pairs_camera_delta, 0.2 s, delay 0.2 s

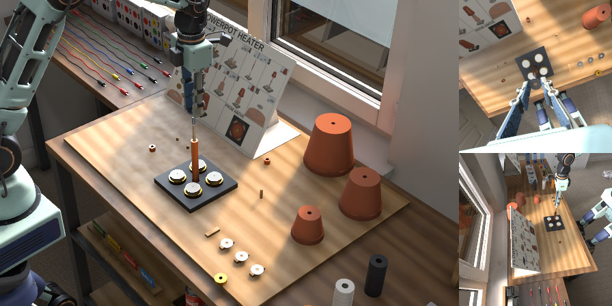R -88 -117 1668, -1 79 62, 54 52 -66, 29. Base. Camera 1217, 0 -78 -62

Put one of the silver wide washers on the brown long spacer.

position x=+0 y=+7 z=+7 rotation rx=+0.2 ry=+0.0 rz=+0.0 grip=-8
